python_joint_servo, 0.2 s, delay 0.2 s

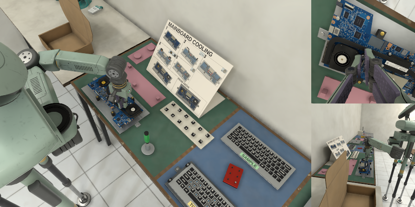R joints -86 97 79 138 77 92 102, 530 88 62, 0 0 -100, -43 91 0, 5. Torso joints 617. Base. Camera 223 -519 974, 38 45 -81, 77 -64 0
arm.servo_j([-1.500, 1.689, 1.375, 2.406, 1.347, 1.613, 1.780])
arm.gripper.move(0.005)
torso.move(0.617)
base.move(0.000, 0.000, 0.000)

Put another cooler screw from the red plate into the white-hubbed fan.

arm.servo_j([-1.496, 1.683, 1.394, 2.405, 1.366, 1.606, 1.779])
arm.gripper.move(0.002)
